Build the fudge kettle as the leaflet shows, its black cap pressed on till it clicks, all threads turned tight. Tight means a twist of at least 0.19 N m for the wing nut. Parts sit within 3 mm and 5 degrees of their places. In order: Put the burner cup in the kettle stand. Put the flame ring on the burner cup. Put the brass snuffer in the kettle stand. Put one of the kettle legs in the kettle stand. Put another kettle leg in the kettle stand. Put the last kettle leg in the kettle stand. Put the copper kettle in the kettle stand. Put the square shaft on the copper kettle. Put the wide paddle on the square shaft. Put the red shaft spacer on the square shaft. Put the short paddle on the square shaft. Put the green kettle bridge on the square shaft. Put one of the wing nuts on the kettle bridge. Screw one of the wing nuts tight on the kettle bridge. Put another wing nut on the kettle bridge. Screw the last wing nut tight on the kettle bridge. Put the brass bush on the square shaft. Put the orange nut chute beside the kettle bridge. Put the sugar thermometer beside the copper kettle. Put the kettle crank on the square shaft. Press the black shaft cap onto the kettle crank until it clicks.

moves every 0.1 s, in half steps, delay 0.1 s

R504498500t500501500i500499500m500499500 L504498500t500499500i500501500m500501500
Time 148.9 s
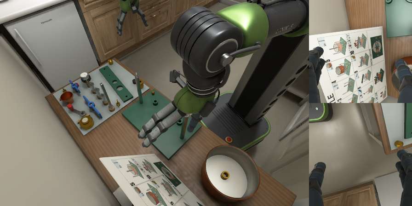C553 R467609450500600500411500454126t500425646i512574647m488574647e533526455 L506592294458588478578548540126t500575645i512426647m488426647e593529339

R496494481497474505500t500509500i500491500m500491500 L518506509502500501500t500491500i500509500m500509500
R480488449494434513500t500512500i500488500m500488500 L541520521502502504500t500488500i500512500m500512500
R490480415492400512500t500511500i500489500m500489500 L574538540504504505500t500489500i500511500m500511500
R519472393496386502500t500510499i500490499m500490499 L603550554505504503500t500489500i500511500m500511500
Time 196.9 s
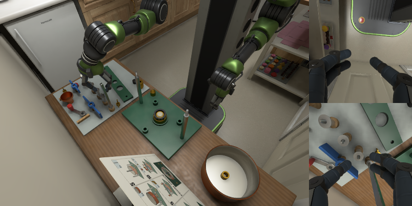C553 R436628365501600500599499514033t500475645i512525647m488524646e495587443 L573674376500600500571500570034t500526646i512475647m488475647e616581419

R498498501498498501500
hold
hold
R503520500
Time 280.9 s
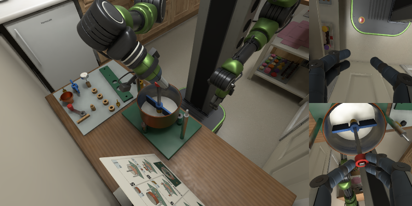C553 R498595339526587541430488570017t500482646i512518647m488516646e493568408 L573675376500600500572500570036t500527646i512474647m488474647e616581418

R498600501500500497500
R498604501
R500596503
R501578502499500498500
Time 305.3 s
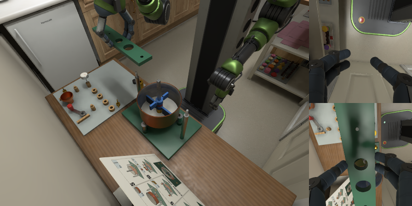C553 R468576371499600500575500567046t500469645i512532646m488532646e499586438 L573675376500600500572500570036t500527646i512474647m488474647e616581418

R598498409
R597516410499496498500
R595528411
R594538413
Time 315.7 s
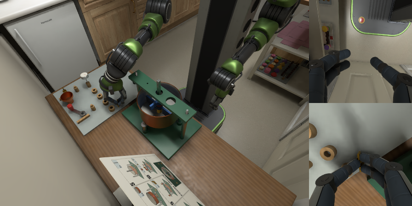C553 R451647362500600500598500518000t500491645i512507646m488507646e500588445 L573675376500600500572500570036t500527646i512474647m488474647e616581418

R505412496
R508388491500498500500
R514374480
R522370471498496501500
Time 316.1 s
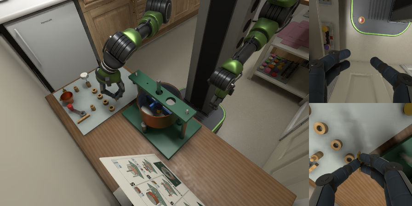C553 R452633361499600500598501519000t500491645i512507646m488507646e500588445 L573675376500600500572500570036t500527646i512474647m488474647e616581418

R531376456500496503500
R540386445500494503500
R550398429500494503500
R558410420498494504500
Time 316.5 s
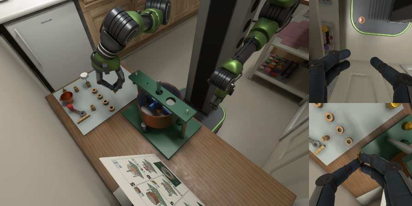C553 R457612353498600499598502522000t500491645i512507646m488507646e499585437 L573675376500600500572500570036t500527646i512474647m488474647e616581418

R568424413500494506500
R580436412500494506500
R592448417500492506500
R603458423498492504500
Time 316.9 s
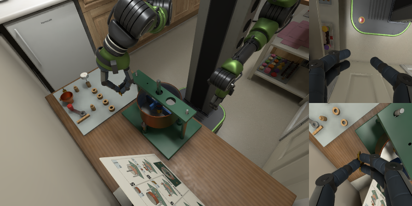C553 R468599338495600499597505525000t500491645i512507646m488507646e501579423 L573675376500600500572500570036t500527646i512474647m488474647e616581418

R613468436497490505500
R621478448497490505500
R628490460497490505500
R630498468498488504500
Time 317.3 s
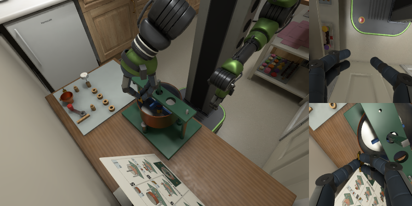C553 R488594326491600498595509530000t500491645i512507646m488507646e508574413 L573675376500600500572500570036t500527646i512474647m488474647e616581418

R633504474497488503500
R630506477497488503500
R617506480497490503500
R598504485498492504500
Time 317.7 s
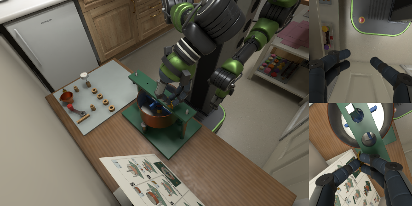C553 R510595321489599496592512537000t500491645i512507646m488507646e518571410 L573675376500600500572500570036t500527646i512474647m488474647e616581418

R562502492
R530500498
hold
hold
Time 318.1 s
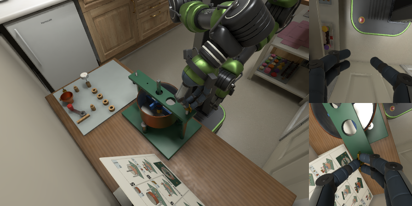C553 R520596319488599495591513539000t500491645i512507646m488507646e523569409 L573675376500600500572500570036t500527646i512474647m488474647e616581418

R500498503
hold
R501498502498494501500
R504500502501488504500
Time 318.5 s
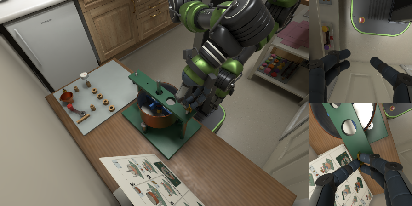C553 R520596319488599495591513539000t500491645i512507646m488507646e524569409 L573675376500600500572500570036t500527646i512474647m488474647e616581418

R503506503500484506500
R503512503
R500514503
R500516503
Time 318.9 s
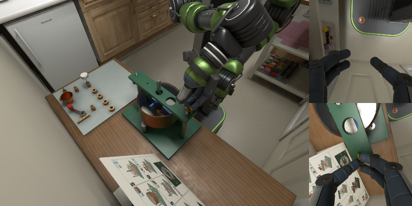C553 R521597319486599494588515546000t500491645i512507646m488507646e524570410 L573675376500600500572500570036t500527646i512474647m488474647e616581418

R500516503
R500516503
R500512503500500500500
hold
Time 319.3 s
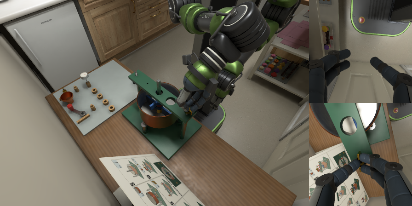C553 R521600319486599494587515546000t500491645i512507646m488507646e524571411 L573675376500600500572500570036t500527646i512474647m488474647e616581418

R500502503
hold
hold
Rt500512494i500492496m500493497
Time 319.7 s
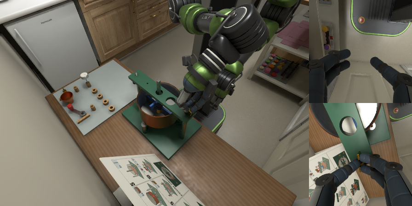C553 R521601319486599494587515546000t500491645i512506646m488506646e523571411 L573675376500600500572500570036t500527646i512474647m488474647e616581418

Rt500501497i500502498m500503499
Rt500489500i500513500m500513501
Rt500485501i500517501m500517501
Rt500485502
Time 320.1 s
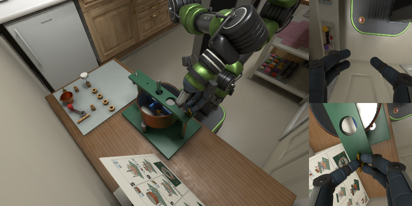C553 R521601319486599494587515546009t500486644i512512645m488512646e523571411 L573675376500600500572500570036t500527646i512474647m488474647e616581418

Rt500492501
Rt500497500
hold
R500494503
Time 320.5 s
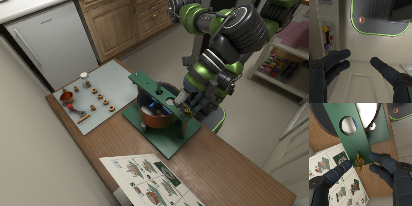C553 R521601319486599494587515546031t500475646i512523647m488523646e523571411 L573675376500600500572500570036t500527646i512474647m488474647e616581418

R500484503
R501480517502500496500
R504482541505500488500
R517488551507500481500
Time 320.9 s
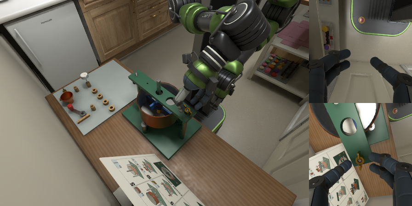C553 R521599320487599495588514546031t500475646i512523647m488523646e523571411 L573675376500600500572500570036t500527646i512474647m488474647e616581418

R542494540509500477500
R554500514509500479500
R549510487
R531516469
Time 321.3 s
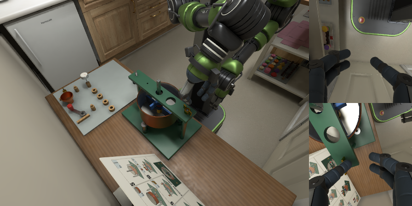C553 R528598325499600500589501546031t500475646i512524647m488523646e523572413 L573675376500600500572500570036t500527646i512474647m488474647e616581418

R510514460
R492508460
R473502468
R459498480499496498500
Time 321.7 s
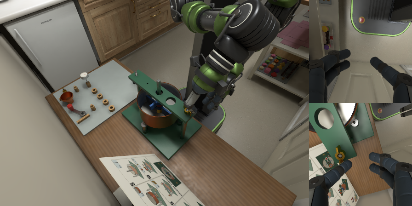C553 R529601319500600501589500546030t500476645i512524647m488523646e525568408 L573675376500600500572500570036t500527646i512474647m488474647e616581418

R452500496500494500500
R455500515500492500500
R462500532498492501500
R478498545498492501500
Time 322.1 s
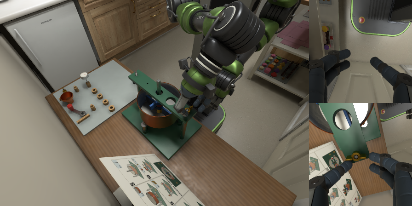C553 R522601318500600501587499549030t500476645i512524647m488523646e521568407 L573675376500600500572500570036t500527646i512474647m488474647e616581418

R494498552500492500500t500499500
R514498548500492500500t500499500
R531500539500492500500
R541500523500492500500
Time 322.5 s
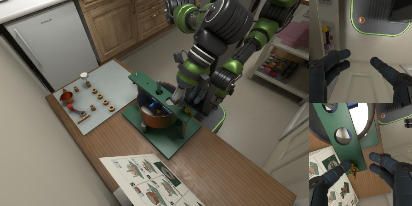C553 R521601325500600500584500554033t500474646i512524647m488523646e520573414 L573675376500600500572500570036t500527646i512474647m488474647e616581418

R546500505500492500500t500501500
R541500486500492500500t500502500
R532498473500492500500
R516498463500492500500t500502500
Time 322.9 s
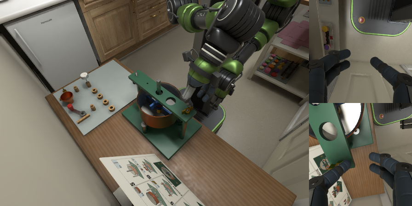C553 R528601326500600500582500557032t500474646i512524647m488523646e522574415 L573675376500600500572500570036t500527646i512474647m488474647e616581418

R498498457499492498500
R479500463499492498500t500501500
R463500471499492498500
R454500489500492500500t500499500
